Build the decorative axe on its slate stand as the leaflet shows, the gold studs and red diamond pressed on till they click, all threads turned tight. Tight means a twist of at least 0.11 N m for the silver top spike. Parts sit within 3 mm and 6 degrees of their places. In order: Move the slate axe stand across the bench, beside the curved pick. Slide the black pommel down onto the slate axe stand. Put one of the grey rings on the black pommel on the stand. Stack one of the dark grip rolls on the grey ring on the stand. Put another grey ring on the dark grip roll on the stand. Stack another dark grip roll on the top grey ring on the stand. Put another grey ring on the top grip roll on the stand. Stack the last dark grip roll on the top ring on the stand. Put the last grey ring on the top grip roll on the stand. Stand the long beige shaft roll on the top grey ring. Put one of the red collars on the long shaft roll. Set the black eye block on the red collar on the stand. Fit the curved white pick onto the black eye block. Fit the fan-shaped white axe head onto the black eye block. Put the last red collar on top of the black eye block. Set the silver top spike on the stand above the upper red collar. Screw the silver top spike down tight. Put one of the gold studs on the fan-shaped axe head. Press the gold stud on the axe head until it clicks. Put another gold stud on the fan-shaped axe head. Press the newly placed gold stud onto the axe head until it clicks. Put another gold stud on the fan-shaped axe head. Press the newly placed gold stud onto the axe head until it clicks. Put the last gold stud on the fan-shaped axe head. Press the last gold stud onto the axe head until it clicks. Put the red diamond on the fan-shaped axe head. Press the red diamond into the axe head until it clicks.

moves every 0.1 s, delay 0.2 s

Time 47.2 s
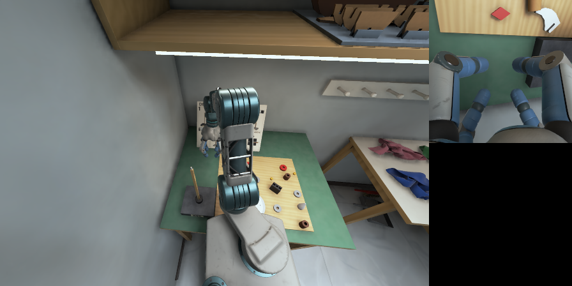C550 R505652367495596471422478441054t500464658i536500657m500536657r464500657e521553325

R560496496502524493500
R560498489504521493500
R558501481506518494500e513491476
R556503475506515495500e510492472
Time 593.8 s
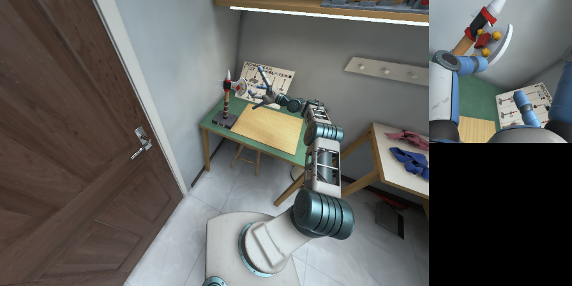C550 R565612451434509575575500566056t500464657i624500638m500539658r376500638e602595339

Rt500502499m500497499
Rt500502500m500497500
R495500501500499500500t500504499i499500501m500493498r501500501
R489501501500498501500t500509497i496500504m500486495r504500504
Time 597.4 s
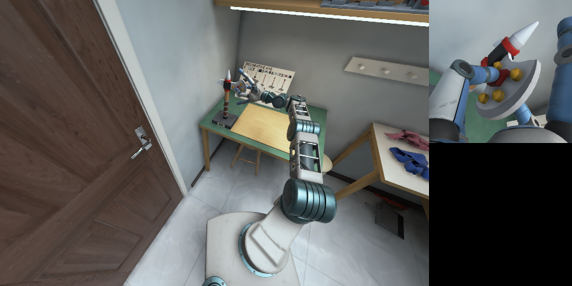C550 R542613456424509564564500576011t500484656i602500654m500514655r398500654e592601350

hold
Ri497500501r503500501
Ri497500501
Ri497500501r503500501
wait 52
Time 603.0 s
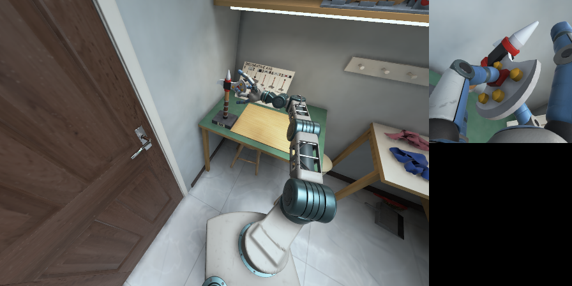C550 R542613456424509564564500576011t500484656i597500656m500514655r403500656e592601350

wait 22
Rt500523486
hold
hold
hold
hold
hold
hold
hold
hold
hold
hold
hold
hold
R502500500t500520488m500471480
R502500501t500513493i499500500m500480488r501500500
Rt500505498i499500500m500493497
Rt500499500i501500500m500501500r499500500
Rt500497500i501500500m500503500r499500500
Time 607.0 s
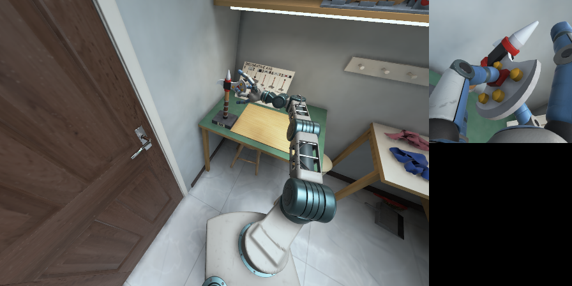C550 R542613456424509564564500576012t500484656i597500656m500514656r403500656e592601351

Rt500495499m500504499
Rt500487500i513500493m500513500r487500493
Rt500489501i517500490m500513501r483500490
R499500500i520500487r480500487
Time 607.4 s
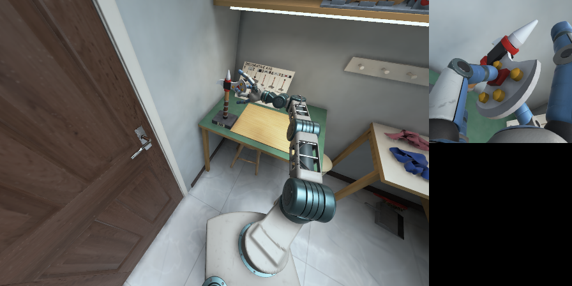C550 R542613456424509564565500576020t500480656i598500656m500518656r402500656e592601351

R499500500t500498501i514500490r486500490
Ri511500492r489500492
Ri507500494r493500494
hold
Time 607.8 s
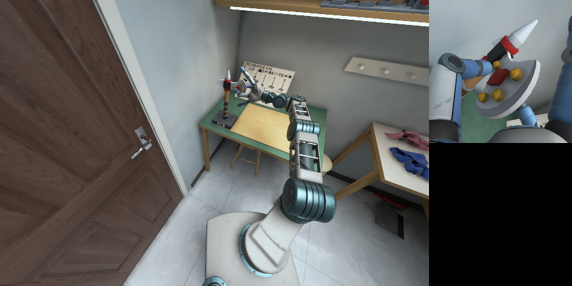C550 R542613456424509564565500576041t500470657i618500643m500530657r382500643e592601351

hold
R506499496
R514499492
R524498488
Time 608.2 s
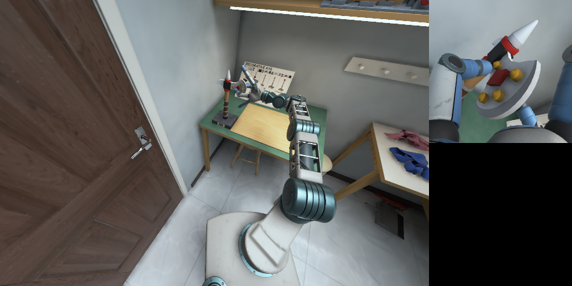C550 R542613456424509564565500576042t500470657i624500638m500530657r376500638e592601350

R527499485
R527499484
R526498484
R521499488
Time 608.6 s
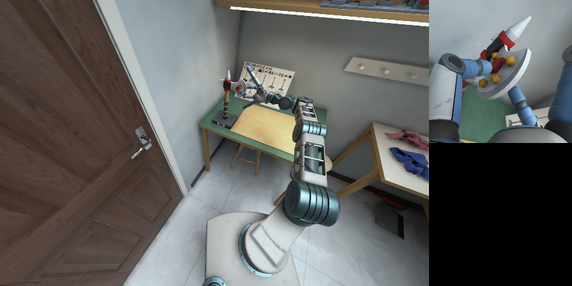C550 R552613451424508565565500576042t500470657i624500638m500530657r376500638e599600346

R515499492
R507500496
hold
hold
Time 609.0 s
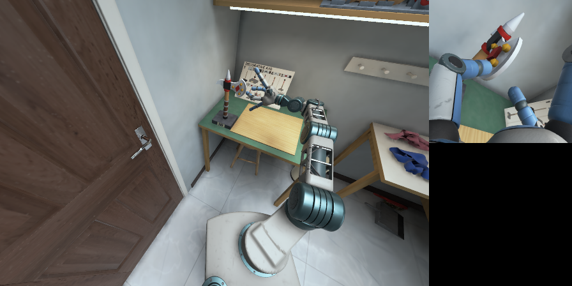C550 R560612446424508565565500576042t500470657i624500638m500530657r376500638e603599343

R500500500
hold
R504498497
R509494492e507499494
R517490485e512496488
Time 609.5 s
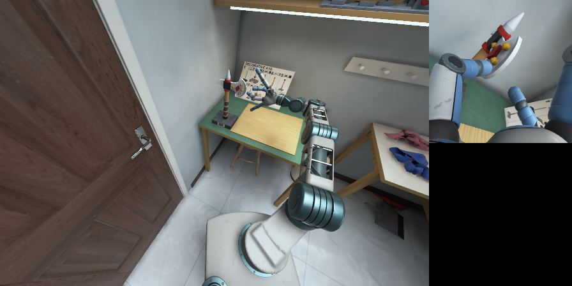C550 R560612446424509564565500576042t500470657i624500638m500530657r376500638e603599343

R523487480e515493484
R526485478
R526485478
R523487480
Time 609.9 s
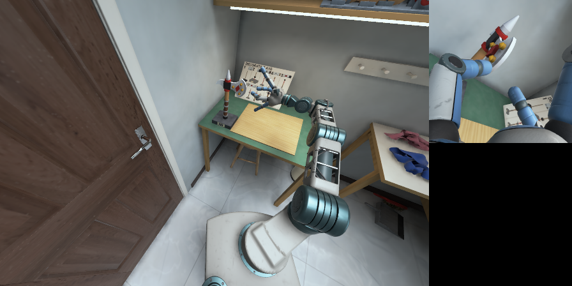C550 R568608440424508565565500576042t500470657i624500638m500530657r376500638e609596336

R518491485
R511494491
hold
hold
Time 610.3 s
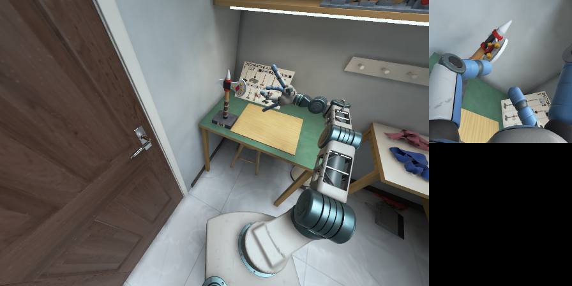C550 R577603432424509565565500576042t500470657i624500638m500530657r376500638e613593331

hold
hold
hold
hold
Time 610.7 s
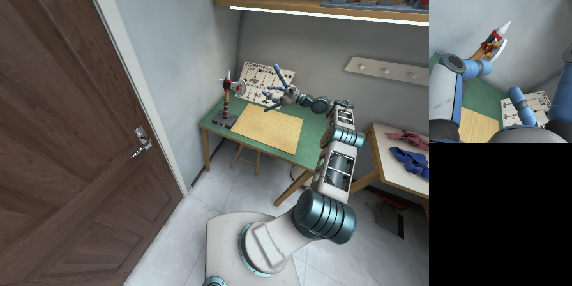C550 R577603432424509564565500576042t500470657i624500638m500530657r376500638e614593331

hold
hold
hold
hold
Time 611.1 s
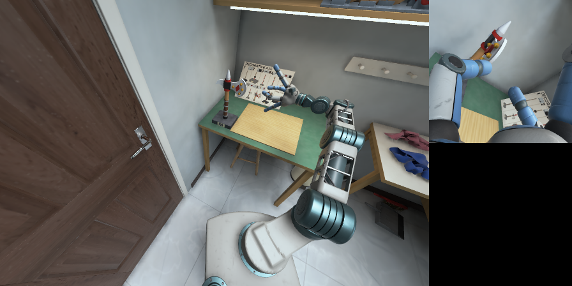C550 R577603432424509564565500576042t500470657i624500638m500530657r376500638e614593331

hold
hold
